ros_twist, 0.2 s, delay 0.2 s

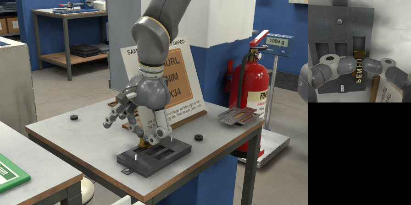R 537 -16 53, 10 -7 -99, 81 -58 13, 6, tips 0 -16 159, 30 108 170, 0 13 160, -30 115 165. Base. Camera 418 760 446, 11 -93 -35, -99 -12 1

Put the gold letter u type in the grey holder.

twist: {linear: {x: -0.002, y: 0.004, z: -0.011}, angular: {x: 0.00, y: 0.00, z: 0.00}}
gripper: {position: 0.000}
thumb: {thumb_x: 0.000, thumb_y: 0.000, thumb_z: 0.000}
index: {index_x: 0.000, index_y: 0.000, index_z: 0.000}
middle: {middle_x: 0.000, middle_y: 0.000, middle_z: 0.000}
ring: {ring_x: 0.000, ring_y: 0.000, ring_z: 0.000}
cmd_vel: {linear: {x: 0.000, y: 0.000}, angular: {z: 0.00}}
